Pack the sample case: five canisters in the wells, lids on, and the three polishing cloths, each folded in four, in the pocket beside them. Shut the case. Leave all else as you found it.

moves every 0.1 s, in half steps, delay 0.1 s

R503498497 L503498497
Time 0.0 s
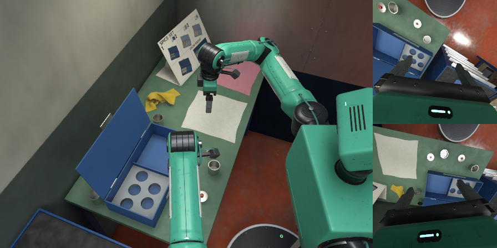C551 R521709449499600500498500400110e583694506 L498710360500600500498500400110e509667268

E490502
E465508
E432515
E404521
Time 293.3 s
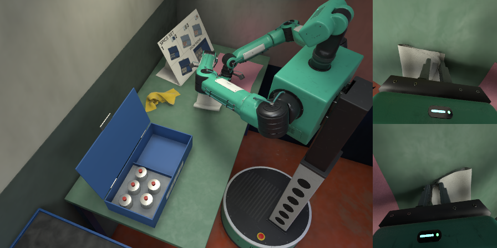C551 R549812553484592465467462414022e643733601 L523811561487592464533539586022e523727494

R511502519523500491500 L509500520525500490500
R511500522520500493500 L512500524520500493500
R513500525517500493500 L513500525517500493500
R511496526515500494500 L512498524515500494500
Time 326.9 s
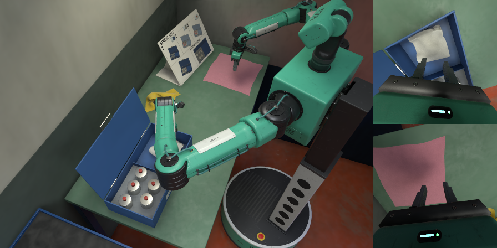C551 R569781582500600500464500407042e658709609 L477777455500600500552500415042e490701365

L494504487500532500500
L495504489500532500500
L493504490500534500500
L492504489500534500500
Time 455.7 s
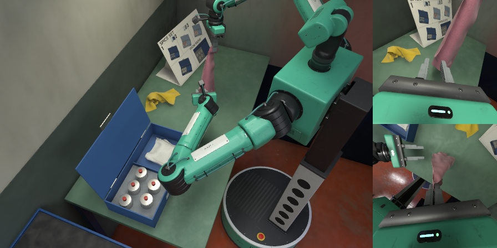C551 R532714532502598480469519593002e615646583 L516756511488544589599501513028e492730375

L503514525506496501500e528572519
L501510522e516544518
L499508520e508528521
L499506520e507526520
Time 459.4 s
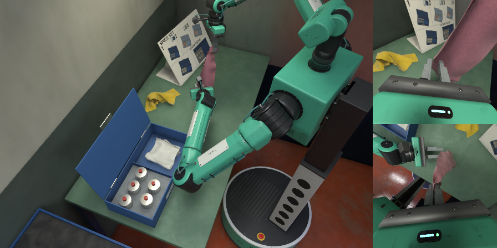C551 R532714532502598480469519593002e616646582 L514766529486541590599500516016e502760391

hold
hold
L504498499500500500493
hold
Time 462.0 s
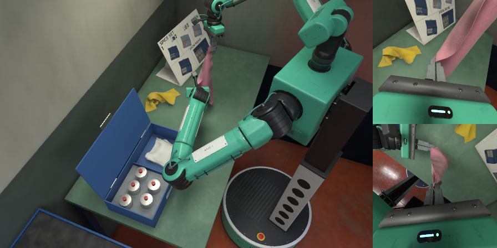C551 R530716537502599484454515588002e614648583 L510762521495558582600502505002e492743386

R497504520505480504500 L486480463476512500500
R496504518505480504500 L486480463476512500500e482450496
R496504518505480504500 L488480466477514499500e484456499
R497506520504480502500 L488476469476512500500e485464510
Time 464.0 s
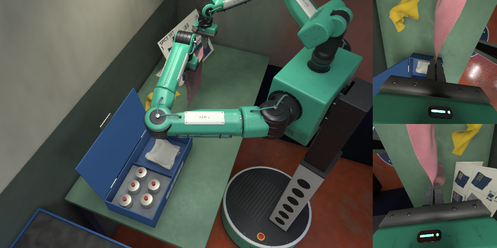C551 R521729559500600500408500538002e610660587 L498730502500600503594500465002e477699414

Le501498504
hold
hold
L503498500500502500500
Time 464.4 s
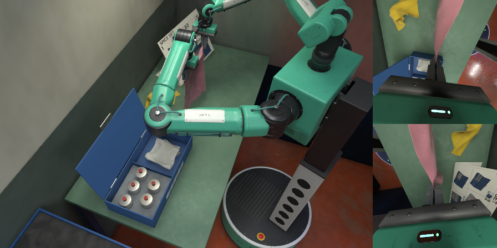C551 R521729559500600500407500536002e610660587 L498729502500600500593500464002e477697414

hold
hold
hold
hold
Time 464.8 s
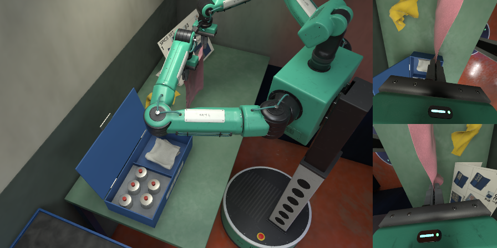C551 R521729559500600500407500536002e610660587 L498729502500600500593500464002e477697414

hold
hold
hold
hold
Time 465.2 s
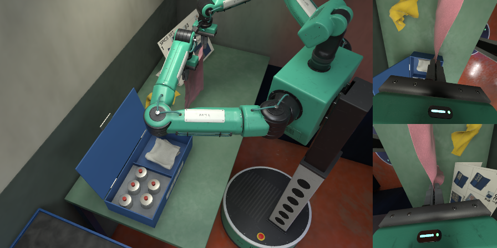C551 R521729559500600500407500536002e610660587 L498729502500600500593500464002e477697414

hold
hold
hold
hold
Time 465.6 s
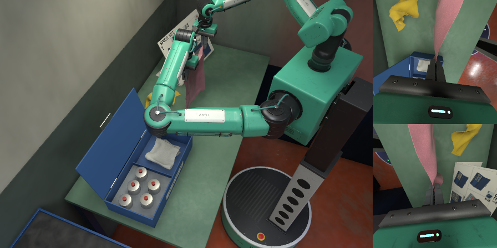C551 R521729559500600500407500536002e610660587 L498729502500600500593500464002e477697414

hold
hold
hold
hold
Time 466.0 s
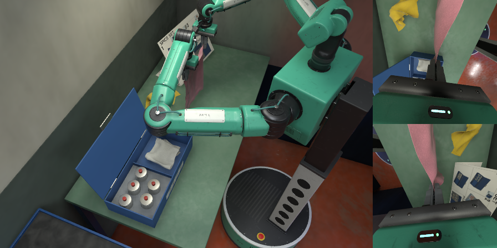C551 R521729559500600500407500536002e610660587 L498729502500600500593500464002e477697414

hold
hold
hold
hold
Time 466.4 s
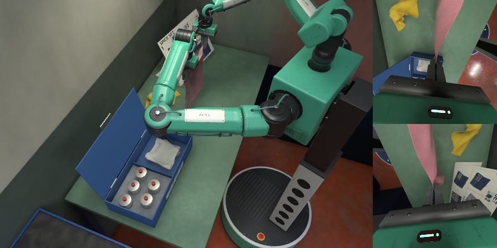C551 R521729559500600500407500536002e610660587 L498729502500600500593500464002e477697414

hold
hold
hold
hold
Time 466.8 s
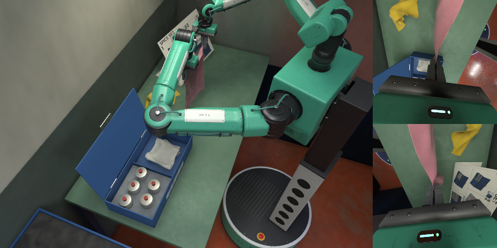C551 R521729559500600500407500536002e610660587 L498729502500600500593500464002e477697414

R498500501 L500500500
R493500505 L493500500e500486497
R485500510 L482500503e500480497
R480502514 L475500506e501484502
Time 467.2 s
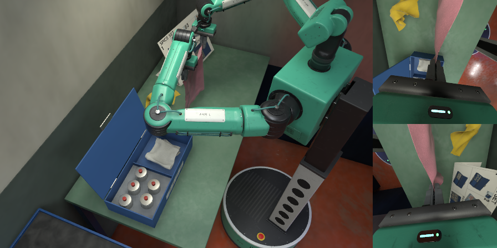C551 R520729560500600500407500536002e609660587 L497729502500600500593500464002e477696414

R477504516 L473504507
R477504516 L475504506
R485506510 L482506503501500502500
R496514505501500502500 L493514500
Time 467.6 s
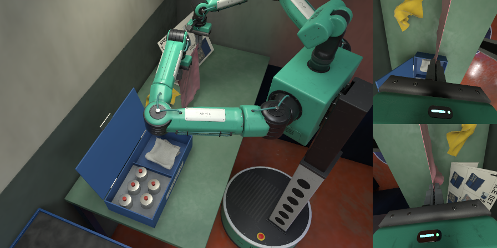C551 R514730563500600500407500536002e606663586 L491730503500600500593500464002e477694413

R508520501502500503500 L507520495501500504500
R519526496502500503500 L517524493
R524528495501500504500 L523528491501500504500
R524526495e510504510 L523528491
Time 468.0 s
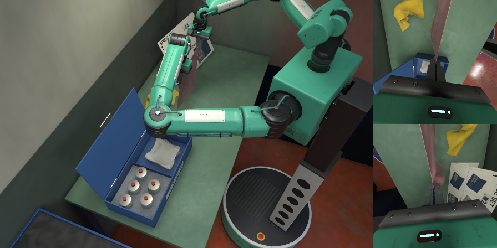C551 R515735563498600501407498536002e606665587 L491734503498600501593502464002e477696412

R523528494501500504500 L522528489501500504500
R524528493 L522528489
R527530490502500503500 L526530489502500503500
R530528491502500503500 L528528488502500503500
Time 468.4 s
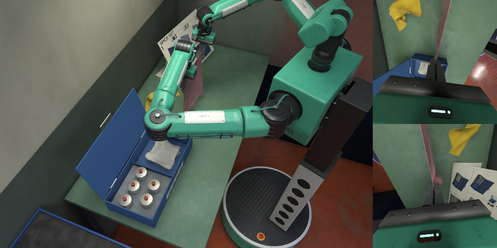C551 R519742562495600502407495536002e609665589 L495742501495600502593505464002e477698411

R536528489501500504500 L533530484501500504500
R540528487501500504500 L538530485501500504500
R540530487501500504500 L538530485501500504500
R540530487502500503500 L538530485501500504500
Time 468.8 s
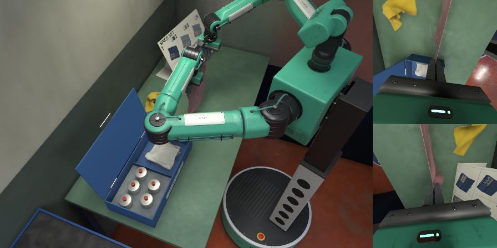C551 R526749559492600503407492536002e613666592 L502748498492600503593508464002e477701409

R540530487502500503500 L538530485501500504500
R540528487501500504500 L537528483501500504500
R540528487501500504500 L539530482502500503500
R540530487501500504500 L540530484502500503500
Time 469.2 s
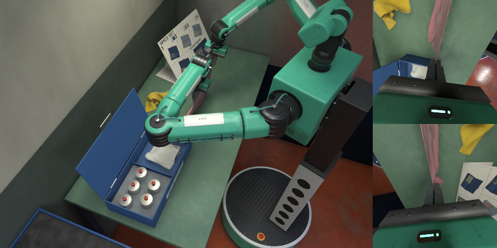C551 R534755556489599504407489536002e617667595 L510755495489599504593512464002e477705409

R541530485502500503500e509504506 L540530484501500504500
R541532485 L540532484
R541532485 L540534484
R543534484 L542534483
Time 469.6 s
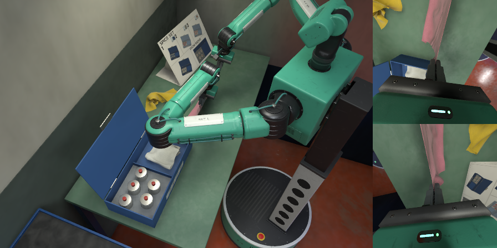C551 R542762553487599505408486536002e620668596 L518762492487599505592514464002e478708410

R543534484 L542532483
R543534484 L542534483
R541534485 L542534483
R541534485 L543534482
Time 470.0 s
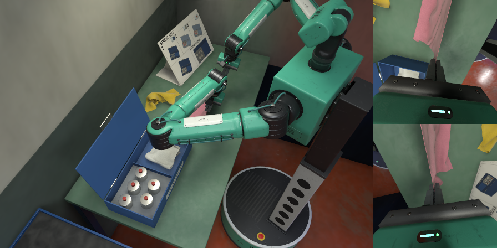C551 R550770550487599505408486535002e622671598 L526770489487599505592514464002e478714412

R543534484e505514507 L543536482
R543534484e503514505 L542536483
R543534484e505518507 L542534483e504522517
R543534484 L542534483
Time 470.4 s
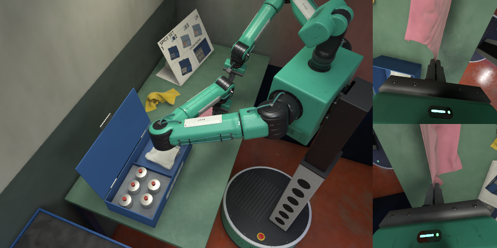C551 R559778547487599505408486536002e623674599 L535778486487599505592514464002e479720415

R541532485e512540514 L539532482
R538530485e521554519 L537530483
R529524489 L530522486
R520514493 L520514491
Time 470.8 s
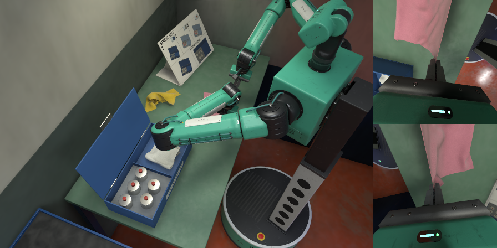C551 R566784544487599505408486536002e626683602 L541784483487599505592514464002e481725418

R512506496 L510506493
hold
L503500498
hold
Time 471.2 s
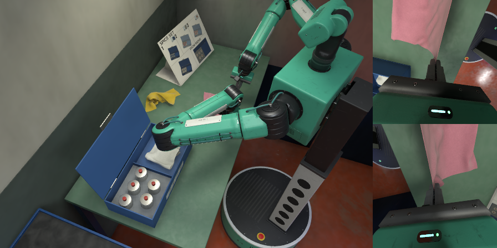C551 R568786543487599505408486536002e626685603 L544786482487599505592514464002e481727419

hold
hold
hold
R495492503 L494492499
R486484505 L485484503
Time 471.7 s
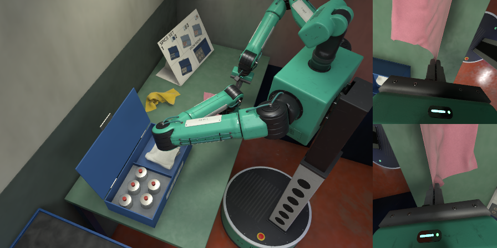C551 R568786543487599505408486536002e626685603 L544786482487599505592514464002e482727419

R475472510499500498500 L474474509499500498500
R466464514498500497500 L465464513498500497500
R458458517499500496500 L459458515499500496500
R456456517499500496500 L456456514499500496500
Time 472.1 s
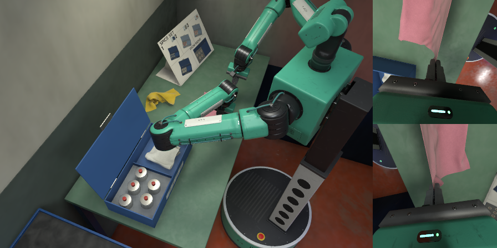C551 R562780546489599504407488536002e626682602 L537780485489599504593512464002e480723416

R456454517499500496500 L454454515498500497500
R455452520498500497500 L454454518498500497500
R455452520498500497500e485478489 L456454517498500497500
R456454517499500496500 L456454517498500497500
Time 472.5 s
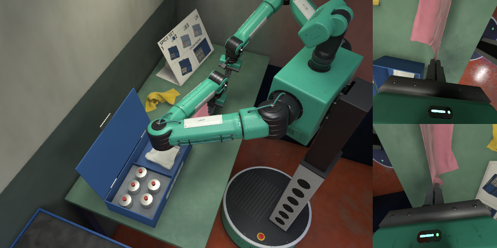C551 R552771549493600503407492536002e623677600 L527771489492600503593508464002e479715412

R456452517 L454454515498500497500
R456454517499500498500 L454454515498500497500
R457452518498500497500 L456454517499500496500
R457454518 L458456517
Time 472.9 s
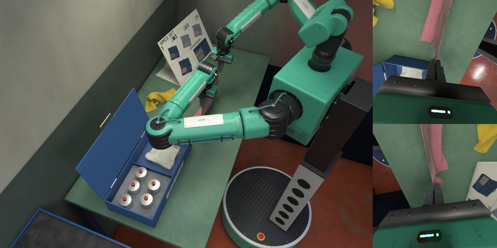C551 R541761553495600502407495536002e620673598 L517761492495600502593505464002e478709409

R455454520499500498500 L457454516499500498500
R457452518500500497500 L457454516498500497500
R458454517499500496500 L457454516
R457454518 L456454517499500498500e499476508
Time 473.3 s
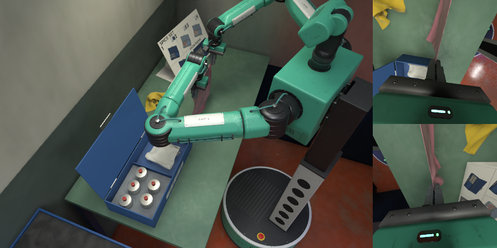C551 R531751557498600501407498536002e616671595 L507751496498600501593502464002e478705409

R458458517499500498500 L457458516499500498500e499478513
R459460519 L460462516499500498500e498478511
R463468517e471496479 L462468515e499486513
R463470517 L462468515
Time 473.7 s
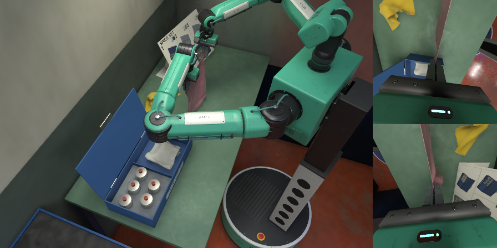C551 R523744560500600500407500536002e610669591 L499744500500600500593500464002e477700410

R463470517 L463472514
R464474515 L465476513
R466474517 L463474514
R464474515 L463474514
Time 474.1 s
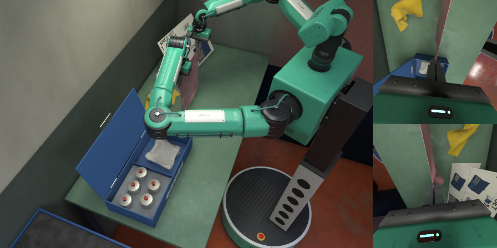C551 R513737564500600500407500536002e605668587 L489737503500600500593500464002e477697412

R466474517 L466476514
R469476515 L468478513
R478484511 L477482509
R487490506 L486488505
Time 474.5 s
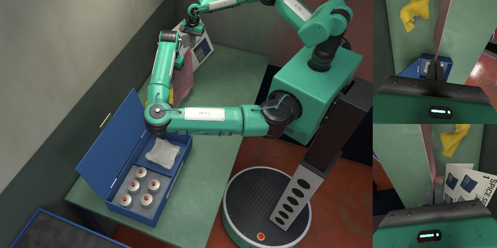C551 R506732567500600500407500536002e599668583 L482733506500600500593500464002e477695415

R496494505 L495494503
hold
hold
hold
